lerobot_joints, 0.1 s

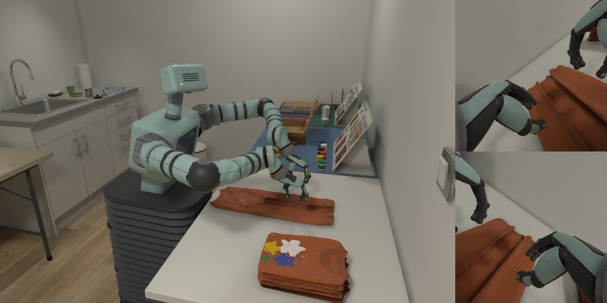R joints 94 54 -76 105 76 -74 106, 590 -64 86, 0 24 -97, 100 1 0, 30, tips 13 18 104, 18 61 105, 4 61 105. L joints 98 56 -83 107 75 -71 111, 582 66 86, 1 -24 -97, -100 -1 0, 30, tips 13 -18 104, 18 -60 105, 4 -61 105. Torso joints 159. Base. Camera 737 -1189 690, -31 88 -35, 94 33 -3
{"right_j1.pos": 93.5, "right_j2.pos": 54.0, "right_j3.pos": -75.9, "right_j4.pos": 105.2, "right_j5.pos": 75.9, "right_j6.pos": -74.2, "right_j7.pos": 106.5, "right_grip.pos": 38, "right_thumb_x.pos": 12.7, "right_thumb_y.pos": 17.8, "right_thumb_z.pos": 104.1, "right_index_x.pos": 17.9, "right_index_y.pos": 60.7, "right_index_z.pos": 105.4, "right_middle_x.pos": 3.7, "right_middle_y.pos": 60.9, "right_middle_z.pos": 105.2, "left_j1.pos": 98.4, "left_j2.pos": 55.6, "left_j3.pos": -82.5, "left_j4.pos": 107.5, "left_j5.pos": 75.3, "left_j6.pos": -71.0, "left_j7.pos": 110.5, "left_grip.pos": 37, "left_thumb_x.pos": 12.8, "left_thumb_y.pos": -17.9, "left_thumb_z.pos": 104.4, "left_index_x.pos": 17.9, "left_index_y.pos": -60.1, "left_index_z.pos": 105.3, "left_middle_x.pos": 3.7, "left_middle_y.pos": -60.9, "left_middle_z.pos": 105.2, "t1.pos": 159.2, "forward.pos": 0.0, "left.pos": 0.0, "turn_left.pos": 0.0}

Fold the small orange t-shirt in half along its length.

{"right_j1.pos": 92.9, "right_j2.pos": 50.9, "right_j3.pos": -75.6, "right_j4.pos": 96.9, "right_j5.pos": 76.5, "right_j6.pos": -70.8, "right_j7.pos": 99.4, "right_grip.pos": 37, "right_thumb_x.pos": 12.8, "right_thumb_y.pos": 17.8, "right_thumb_z.pos": 104.1, "right_index_x.pos": 17.8, "right_index_y.pos": 60.8, "right_index_z.pos": 105.4, "right_middle_x.pos": 3.8, "right_middle_y.pos": 61.0, "right_middle_z.pos": 105.2, "left_j1.pos": 97.4, "left_j2.pos": 52.7, "left_j3.pos": -82.2, "left_j4.pos": 99.5, "left_j5.pos": 76.1, "left_j6.pos": -67.9, "left_j7.pos": 104.1, "left_grip.pos": 37, "left_thumb_x.pos": 13.0, "left_thumb_y.pos": -17.8, "left_thumb_z.pos": 104.9, "left_index_x.pos": 17.9, "left_index_y.pos": -60.0, "left_index_z.pos": 105.4, "left_middle_x.pos": 3.7, "left_middle_y.pos": -60.7, "left_middle_z.pos": 105.1, "t1.pos": 159.1, "forward.pos": 0.0, "left.pos": 0.0, "turn_left.pos": 0.0}
